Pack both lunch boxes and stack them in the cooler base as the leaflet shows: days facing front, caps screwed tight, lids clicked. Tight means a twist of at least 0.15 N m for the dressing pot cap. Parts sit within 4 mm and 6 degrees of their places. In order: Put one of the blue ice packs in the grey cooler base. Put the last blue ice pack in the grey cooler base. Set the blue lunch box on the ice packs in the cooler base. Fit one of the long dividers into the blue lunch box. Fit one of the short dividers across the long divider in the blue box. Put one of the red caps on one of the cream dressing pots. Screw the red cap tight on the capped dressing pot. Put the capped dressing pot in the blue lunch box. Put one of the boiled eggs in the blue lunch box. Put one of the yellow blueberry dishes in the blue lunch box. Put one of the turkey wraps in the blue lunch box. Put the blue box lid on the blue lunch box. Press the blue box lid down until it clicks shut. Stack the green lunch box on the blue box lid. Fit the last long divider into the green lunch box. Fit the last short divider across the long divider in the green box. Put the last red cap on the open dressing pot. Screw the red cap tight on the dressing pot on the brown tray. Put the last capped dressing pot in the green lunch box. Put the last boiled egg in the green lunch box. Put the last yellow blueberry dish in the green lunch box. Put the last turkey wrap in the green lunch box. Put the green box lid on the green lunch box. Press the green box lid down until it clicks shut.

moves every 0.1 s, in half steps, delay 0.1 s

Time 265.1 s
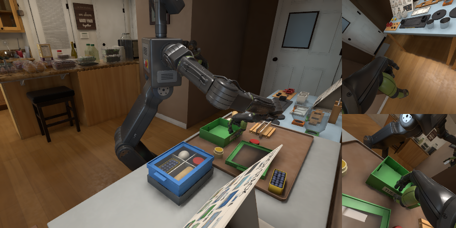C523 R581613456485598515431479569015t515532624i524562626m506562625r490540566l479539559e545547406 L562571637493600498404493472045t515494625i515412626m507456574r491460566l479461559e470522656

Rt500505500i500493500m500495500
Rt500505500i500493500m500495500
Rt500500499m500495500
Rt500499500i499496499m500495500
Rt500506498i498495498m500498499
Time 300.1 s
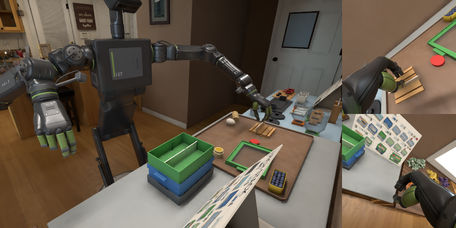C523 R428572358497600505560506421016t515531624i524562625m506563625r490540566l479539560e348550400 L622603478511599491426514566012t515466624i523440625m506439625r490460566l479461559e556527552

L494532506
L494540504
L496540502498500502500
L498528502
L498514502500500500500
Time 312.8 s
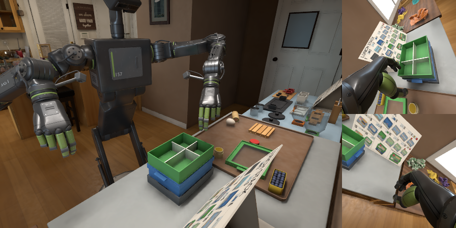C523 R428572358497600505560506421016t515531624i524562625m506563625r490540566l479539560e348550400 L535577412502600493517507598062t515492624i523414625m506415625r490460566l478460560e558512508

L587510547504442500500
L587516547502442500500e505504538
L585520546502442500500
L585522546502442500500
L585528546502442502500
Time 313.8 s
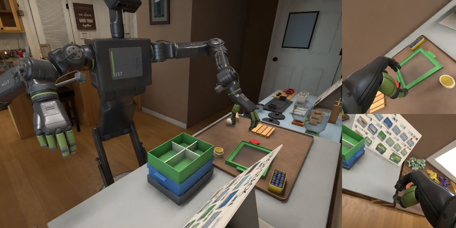C523 R428572358497600505560506421016t515531624i524562625m506563625r490540566l479539560e348550400 L582592437502600500420502560062t515492624i523414625m506415625r490460566l478460560e561518525

L575556542500450500500
L571554540500452500500
L561546534500458500500
L547540525500466500500
L531528519500478500500
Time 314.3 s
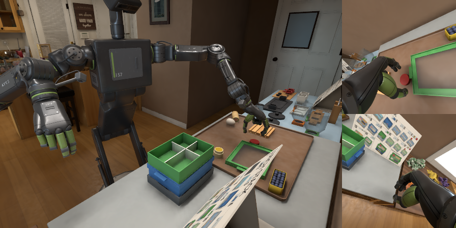C523 R428572358497600505560506421016t515531624i524562625m506563625r490540566l479539560e348550400 L601607447501600501402501520062t515492624i523414625m506415625r490460566l478460560e561525520

L518514513500488500500
L508504506500494500500
hold
L498498502
hold
hold
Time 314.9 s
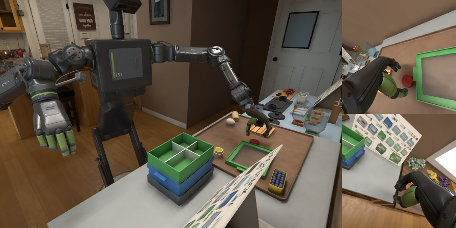C523 R428572358497600505560506421016t515531624i524562625m506563625r490540566l479539560e348550400 L605610449501600501401500511062t515492624i523414625m506415625r490460566l478460560e561528518

hold
L498498500
hold
hold
L500498500
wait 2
L496514502498500500500t500495500i500502500m500502500e498500494
L494530502t501491499i500504500m500504499r500500498l501500498
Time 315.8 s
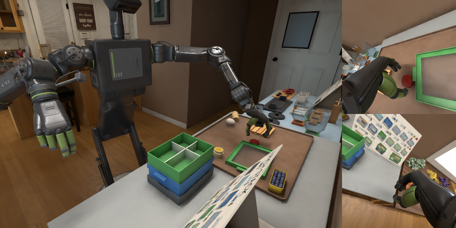C523 R428572358497600505560506421016t515531624i524562625m506563625r490540566l479539560e348550400 L605611449501600501401500511062t515492624i523414625m506415625r490460566l478460560e561528518

L496540502498500500500t500496500i500502500m500502500r499500500l501500500
L498540502t500502500i500501500r500500501
L498526502
L498514502
hold
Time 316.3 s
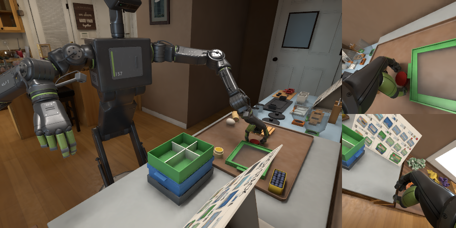C523 R428572358497600505560506421016t515531624i524562625m506563625r490540566l479539560e348549400 L605620449500600500401500511056t515488624i523417625m506417625r490460566l479461559e560532515

hold
hold
L498500502
L498502502
hold
L498498502
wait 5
Lt500495500i500505500m500505500
hold
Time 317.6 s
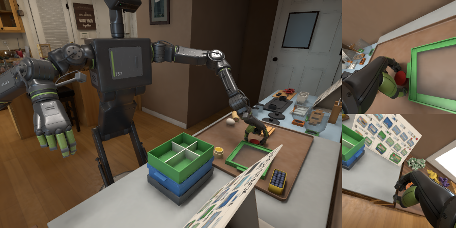C523 R428572358497600505560506421016t515531624i524562625m506563625r490540566l479539560e348549400 L604621449501600500401501512057t515489624i523417625m506417625r490460566l479461560e560533515

Lt500495500i500505500m500505500
L500498500t500496500i500505500m500505500
Lt500496500i500505500m500505500
Lt500496500i500504500m500505500
Lt500496500i500504500m500505500
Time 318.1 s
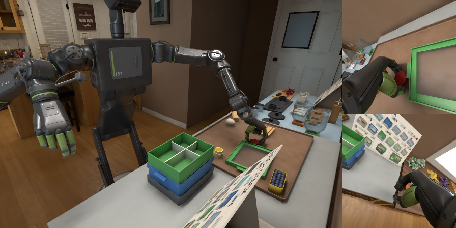C523 R428572358497600505560506421016t515531624i524562625m506563625r490540566l479539560e348549400 L604621449500600500401500511043t515483624i523425625m506425625r490460566l479461560e560533515

Lt500501500i500504500m500501500
Lt500501500i500504500
Lt501492499i500502500m500504499r500500499
Lt502478496i499506498m500509497r500500497l500500498
Lt503468491i499512497m500514495
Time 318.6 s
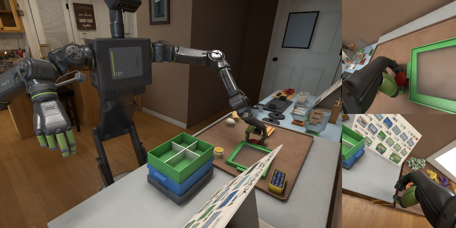C523 R428572358497600505560506421016t515531624i524562625m506563625r490540566l479539560e348549400 L605621449500600500401501511040t515483624i523429625m506427625r490460566l479461560e560533515

L498496502t502468491i499514496m499516494r500500497l501500497
L498486502i499515496m499517494r500500497
L498472500r500500497l501500498
L488454496500494500500r500500497l500500498
L472444487498484500500r500500497l500500498
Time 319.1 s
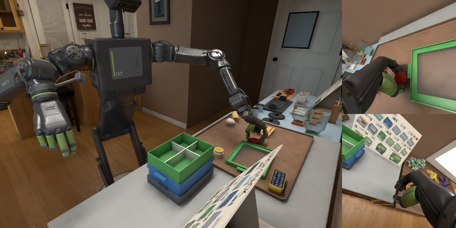C523 R428572358497600505560506421016t515531624i524562625m506563625r490540566l479539560e348549400 L604618449501600500401501511037t515480624i524429625m506428625r490460561l479460556e560531516

L445452472500468500500
L419466460500454500500r500499497l500499498e490492436
L407472453500448500500e482494415
L405474453500446500500e476498413
Re500498500 L407474453500444500500r499499499l500499498e469504409
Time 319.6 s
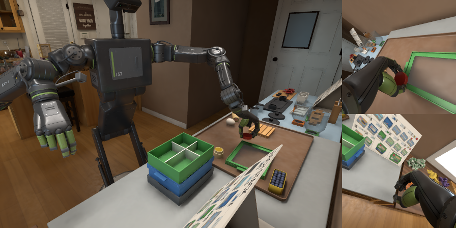C523 R428572358497600505560506421016t515531624i524562625m506563625r490540566l479539560e348550400 L588607440501600499402501479037t515480624i524429625m506428625r491459557l479460553e559527506

L405476455502444502500e461510407
L407474455500446502500e456508413
L409478457500448500500r500498499e452512419
L423478462500456500500e454512429
L439482472500466502500e462510445
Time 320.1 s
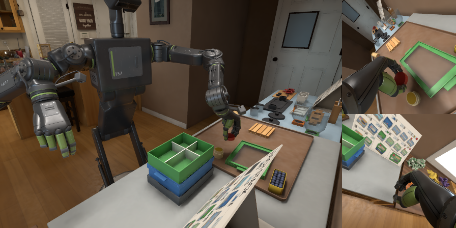C523 R428572358497600505560506421016t515531624i524562625m506563625r490540566l479539560e347549400 L563600427501600499425500433037t515480624i524429625m506428625r490458556l478459551e549529483

L458488485500476502500
L476492491500486500500
L490496498500494500500
hold
hold
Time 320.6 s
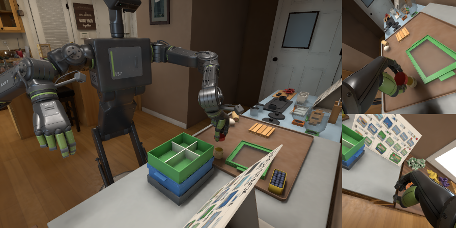C523 R428572358497600505560506421016t515531624i524562625m506563625r490540566l479539560e347549400 L553598422501600500440501420037t515480624i524429625m506428625r490457556l478459551e543530474

hold
hold
L502498504
L504498504
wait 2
L500502504
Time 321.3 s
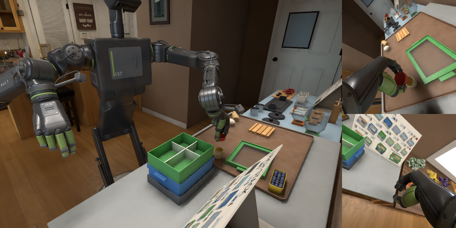C523 R428572358497600505560506421016t515531624i524562625m506563625r490540566l479539560e347549400 L554598422501600500440500420037t515480624i524429625m506428625r490457556l478459551e543530475

L502518506
L504536506
L504548506500498502500
L504548506
L502538504
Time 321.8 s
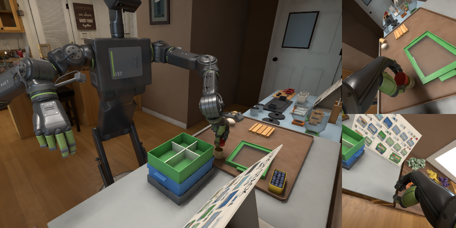C523 R428572358497600505560506421016t515531624i524562625m506563625r490540566l479539560e347549400 L554606423500600500441500419037t515480624i524429625m506428625r490457556l478459551e542535474

L500522504
L500508504
hold
hold
L502500502
L500504502498502500500
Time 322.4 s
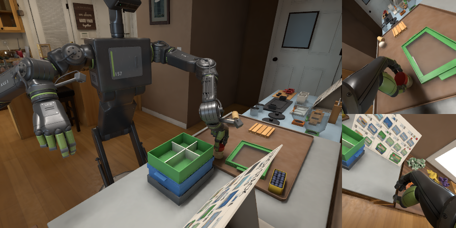C523 R428572358497600505560506421016t515531624i524562625m506563625r490540566l479539560e347549400 L554611423500600500441500419037t515480624i524429625m506428625r490457556l478459551e541538474

L500508502
L500510504
L500510504
L500508502
L500508502
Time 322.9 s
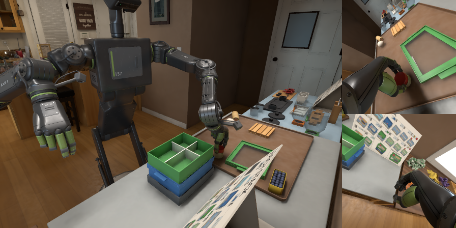C523 R428572358497600505560506421016t515531624i524562625m506563625r490540566l479539560e347549400 L555613423500600499440499420037t515480624i524429625m506428625r490457556l478459551e541539474

L500498504
hold
hold
L500498502
L500498502
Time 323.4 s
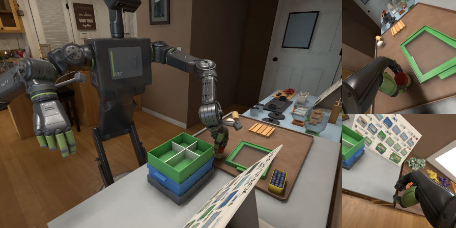C523 R428572358497600505560506421016t515531624i524562625m506563625r490540566l479539560e348549400 L555613423500600499440499420037t515480624i524430625m506428625r490457556l478459551e541540474

hold
L500502502
L500510502
L500518502500508500500
L500516502500542500500
L502514502500576502500
L502514502500592502500t503468490i497514497m501515496
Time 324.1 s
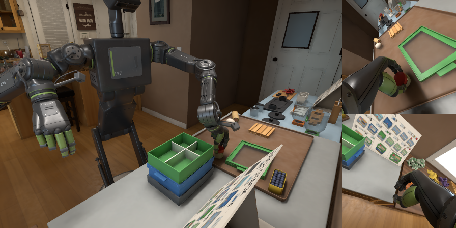C523 R428572358497600505560506421016t515531624i524562625m506563625r490540566l479539560e348549400 L555614423501600499430500428036t515480624i524430625m505428625r490457556l478459551e542539475

L500514504500594502500
L500516504500594500500
L502516506502592500500
L502514506502592502500
L502516506502594502500
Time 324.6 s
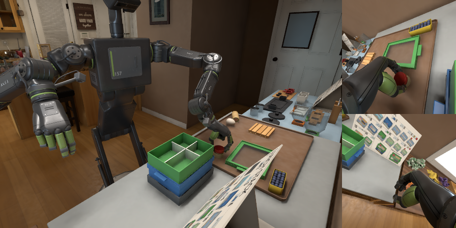C523 R428572358497600505560506421016t515531624i524562625m506563625r490540566l479539560e348549400 L554614422500600499400500506036t515481624i523430625m507429625r490457556l478459551e552534490

L502516506500594500500
L502516508500594502500
L502516508502594502500
L502516508502592500500
L502518510502592500500
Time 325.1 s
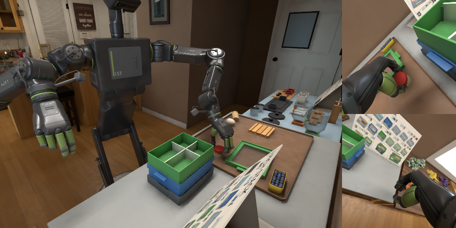C523 R428572358497600505560506421016t515531624i524562625m506563625r490540566l479539560e348549400 L554614422499600500441499581036t516481624i523430625m507429625r490457556l478459551e559529507

L502518508502590500500
L506516508500554500500t500468490i499514496
L508514506t502468490m499515495
hold
hold
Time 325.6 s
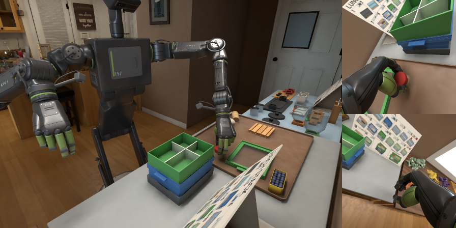C523 R428572358497600505560506421016t515531624i524562625m506563625r490540566l479539560e348549400 L554614422499600500496500600036t516481624i523430625m507429625r490457556l478459551e558518504

L506500508t501474494i499511498m500512497e493478482
L504490508t500490498i500504499m500505499e494474490
L502490504t500501500i500499500m500499500e500490504
L500488504t500503500i500498500m500498500e502498506
L498476504t500505500i499496500m500496499e504496514
